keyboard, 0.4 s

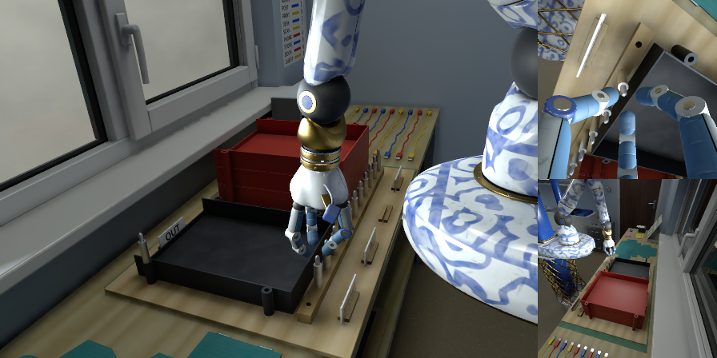R 44 405 594, -8 100 4, -91 -9 42, 22, tips 0 -19 147, 17 9 147, -17 9 147. Base. Camera 519, -4 42 90, 100 8 0

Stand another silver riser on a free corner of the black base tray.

> d2 f5 s1
